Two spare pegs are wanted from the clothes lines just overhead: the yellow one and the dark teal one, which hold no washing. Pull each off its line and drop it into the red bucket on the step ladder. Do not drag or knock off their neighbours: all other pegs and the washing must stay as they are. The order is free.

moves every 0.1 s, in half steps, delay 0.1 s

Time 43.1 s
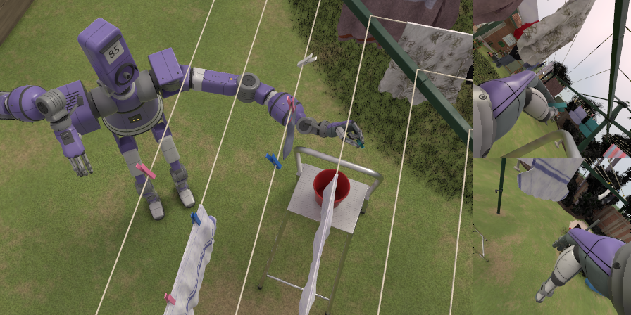C565 R359889437500600500539500408096t515488623i521606624m504606625r487607622e289880482 L596934466549489413418527450000t514462623i517444625m507454563r490457556e494948540

L502598493519512520500
L498602491519512520500
L496604495519510520500t510461477
L493602495518510521500
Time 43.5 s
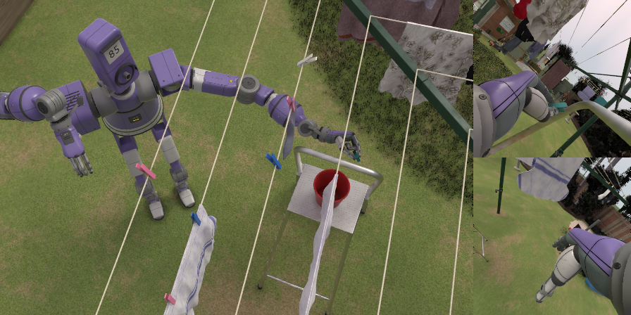C565 R359889437500600500539500408096t515488623i521606624m504606625r487607622e289880482 L596953465542506409411521460000t514462623i517444625m507454563r490457556e494953540

L490600498518510521500
L487602497518508521500
L484600500518508521500
L482600500518508521500
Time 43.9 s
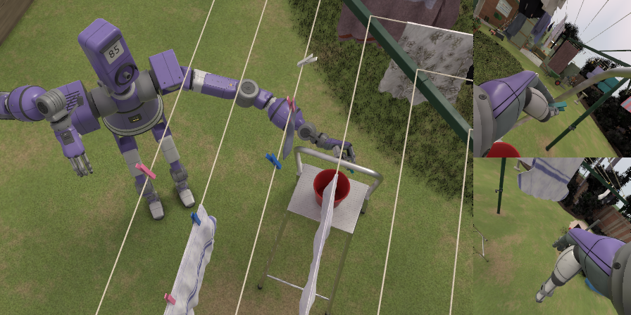C565 R359889437500600500539500408096t515488623i521606624m504606625r487607622e289880482 L593979464532526409405510470000t516463623i517444625m507454563r490457556e493957538

L477600501518508521500
L476594502518506519500
L475586505517506517500
L477574506514504517500
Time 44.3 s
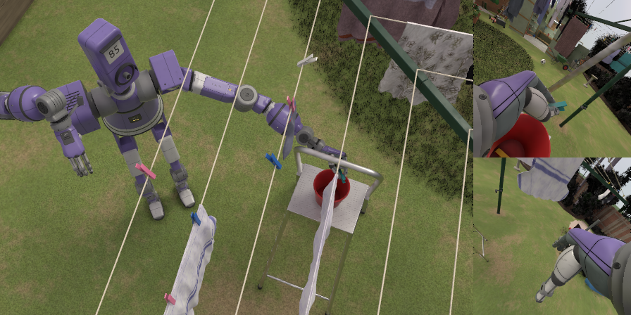C565 R359889437500600500539500408096t515488623i521606624m504606625r487607622e289880482 L588999464521542412403498476000t516463623i517444625m507454563r490457556e491962535

L477564504512504514500
L481554503510504512500
L490532503
L496512501
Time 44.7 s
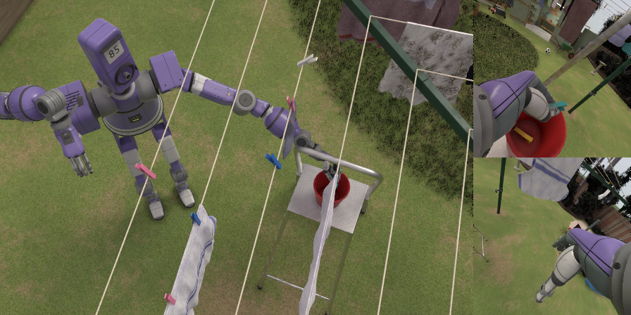C565 R359889437500600500539500408096t515488623i521606624m504606625r487607622e289880482 L583999465513551415403490478000t516463623i517444625m507454563r490457556e489966532

hold
hold
hold
hold
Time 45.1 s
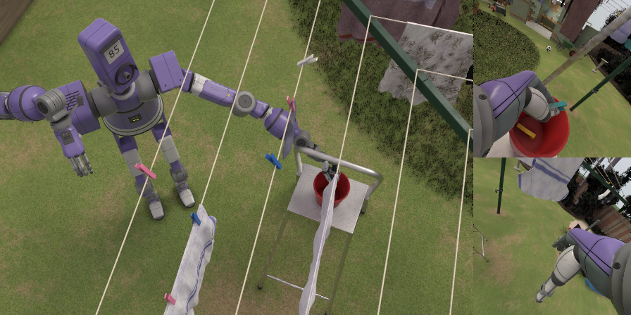C565 R359889437500600500539500408096t515488623i521606624m504606625r487607622e289880482 L582999466513552416403489479000t516463623i517444625m507454563r490457556e489966532

hold
Lt503477490i504523489
Lt500498499i500502499
Lt500501500i500499500
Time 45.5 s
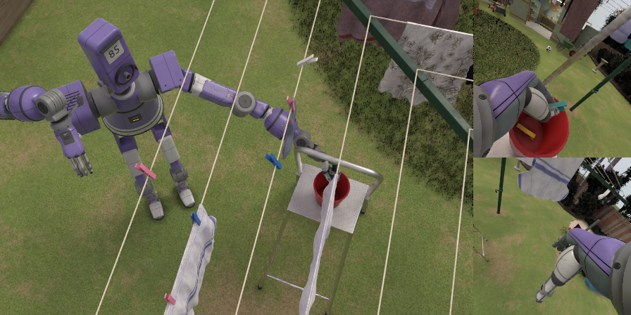C565 R359889437500600500539500408096t515488623i521606624m504606625r487607622e289880482 L582999466513552416403489479000t516463624i517445625m507454563r490457556e489966532

Lt500501500i500499500
Lt501501500i500499500
Lt501502500i500498500
Lt500508500i499492500m500500502r500501503
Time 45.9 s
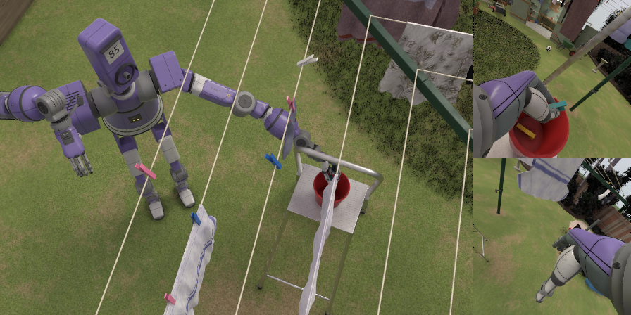C565 R359889437500600500539500408096t515488623i521606624m504606625r487607622e289880482 L582999465513552416403489479002t516466624i516442625m507454563r490457556e489966532

Lt499512500i499486499m500502507r500502506
Lt499509500i499490500m500501504r500503507
Lm499501506r500501506
Lm499500506r500500504
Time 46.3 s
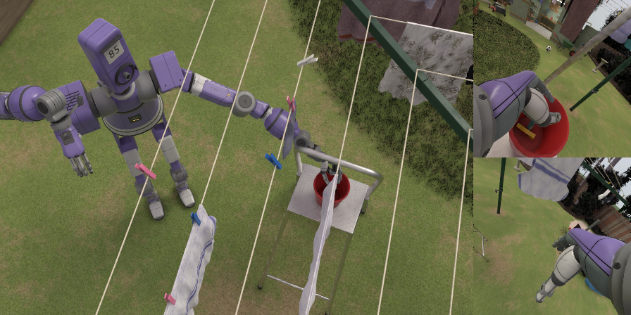C565 R359889437500600500539500408096t515488623i521606624m504606625r487607622e289880482 L582999465513552416403489479017t515476624i515430625m507456568r490460561e489966532

Li500501500
Lm500500503r500500502
Lm500500501r500500501
Lm500500501
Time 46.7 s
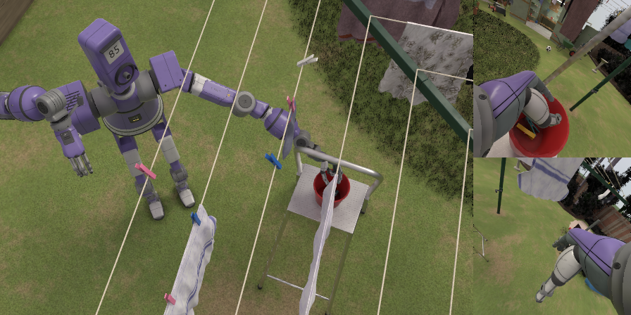C565 R359889437500600500539500408096t515488623i521606624m504606625r487607622e289880482 L582999466513552416403489479019t515477624i515430625m506456573r490460565e489966532

hold
hold
L509476498498498494500
L519450495494496490500
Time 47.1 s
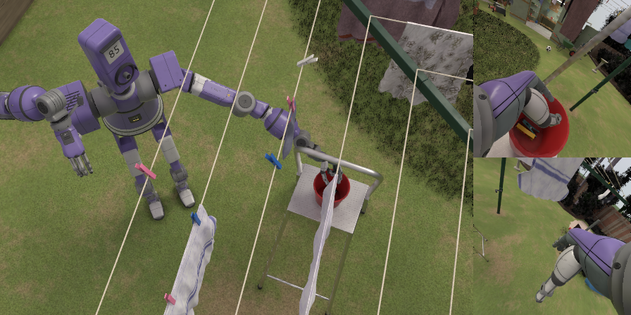C565 R359889437500600500539500408096t515488623i521606624m504606625r487607622e289880482 L582999466513552416403489479019t515477624i515430625m506457574r490460566e489966532

L526432497490496488500
L525424495487496485500
L526416497485494482500
L523414496485494482500
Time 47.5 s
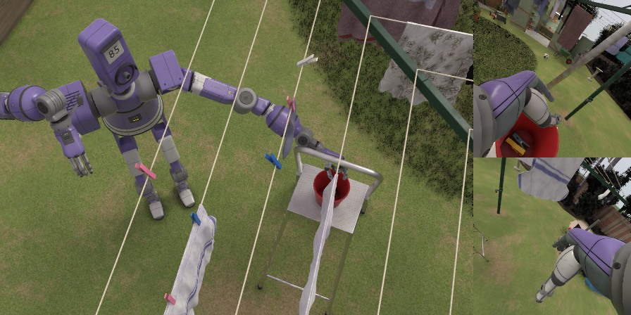C565 R359889437500600500539500408096t515488623i521606624m504606625r487607622e289880482 L587999464520545413403497476019t515477624i515430625m506457574r490460566e491962534

L519418497486494483500
L518418500486494483500
L516426500486494486500
L510434499487496487500
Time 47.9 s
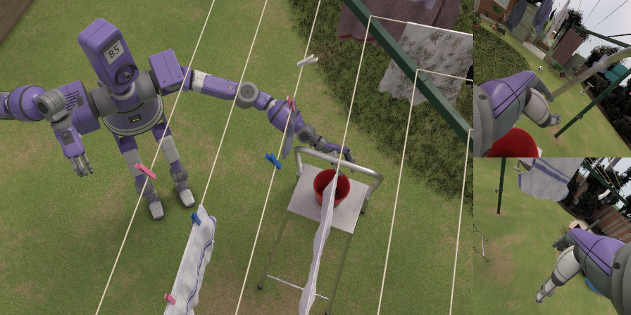C565 R359889437500600500539500408096t515488623i521606624m504606625r487607622e289880482 L592985464529532410404507472019t515477624i515430625m506457574r490460566e492956537

L508442501490496488500
L507454502491496489500
L503472500
hold
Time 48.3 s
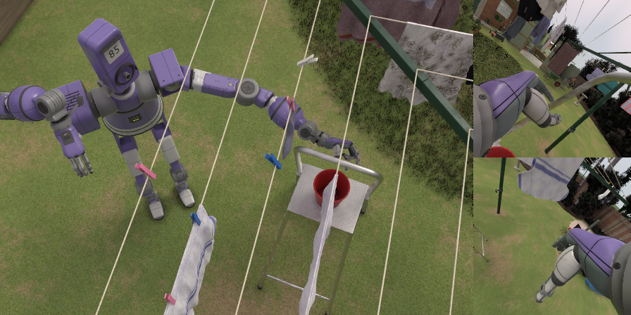C565 R359889437500600500539500408096t515488623i521606624m504606625r487607622e289880482 L595972464534522409406513468019t515477624i515430625m506457574r490460566e493954538

hold
hold
hold
hold
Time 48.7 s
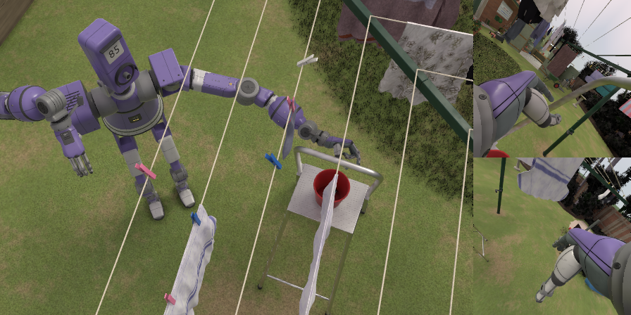C565 R359889437500600500539500408096t515488623i521606624m504606625r487607622e289880482 L595970464535521409406513467019t515477624i515430625m506457574r490460566e493953538

hold
hold
hold
hold
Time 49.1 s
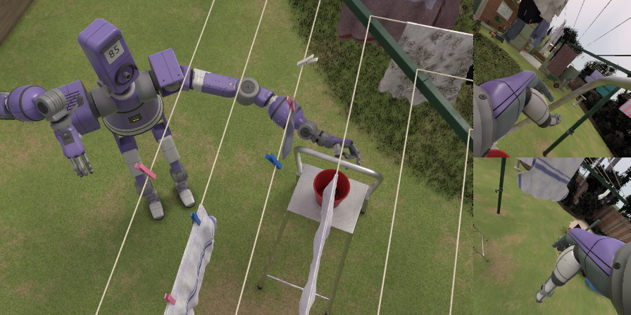C565 R359889437500600500539500408096t515488623i521606624m504606625r487607622e289880482 L595970464535521409406513467019t515477624i515430625m506457574r490460566e493953538

hold
hold
hold
hold
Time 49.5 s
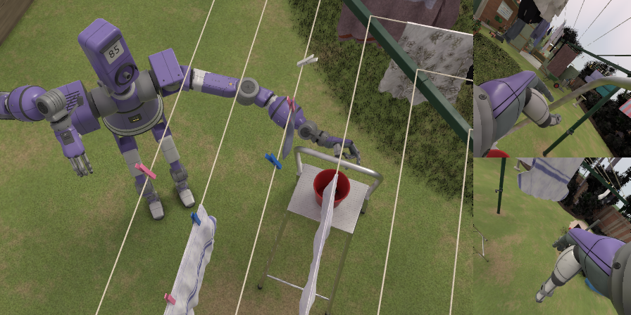C565 R359889437500600500539500408096t515488623i521606624m504606625r487607622e289880482 L595970464535521409406513467019t515477624i515430625m506457574r490460566e493953538

done
